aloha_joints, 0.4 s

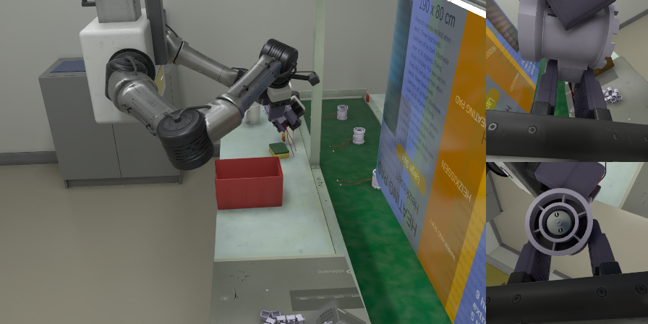R joints 78 65 -63 119 112 -88 -142, 424 -260 1218, -6 43 -90, 28 -86 -43, 41. L joints 59 2 -72 83 -39 27 -121, 459 -251 1171, -17 -98 11, -77 6 -64, 21. Torso joints 440. Base. Camera 327 -1498 1712, 1 88 -47, 100 -3 -4
[1.027, 0.039, -1.262, 1.443, -0.683, 0.478, -2.103, 0.23, 1.369, 1.142, -1.093, 2.070, 1.952, -1.536, -2.483, 0.44, 0.440, 0.000, 0.000, 0.000]

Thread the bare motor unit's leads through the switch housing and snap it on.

[1.014, 0.023, -1.242, 1.418, -0.678, 0.519, -2.132, 0.00, 1.364, 1.139, -1.103, 2.067, 1.924, -1.533, -2.474, 0.33, 0.440, 0.000, 0.000, 0.000]
